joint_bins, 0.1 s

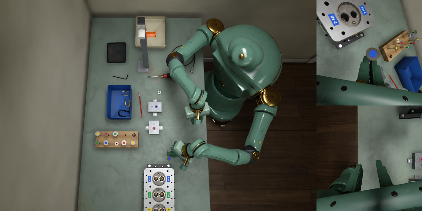R joints 118 -6 -59 74 -135 124 -29, 520 132 249, 9 36 -93, 93 -36 -5, 30. L joints 109 38 -65 83 -135 96 -147, 724 195 199, 55 -25 -80, 20 -89 42, 4. Torso joints 141. Base. Camera 801 202 1447, -13 -20 -97, -83 55 0

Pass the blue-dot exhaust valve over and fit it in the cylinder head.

129 130 128 131 127 129 130 69 133 121 120 115 120 126 122 0 128 128 128 128
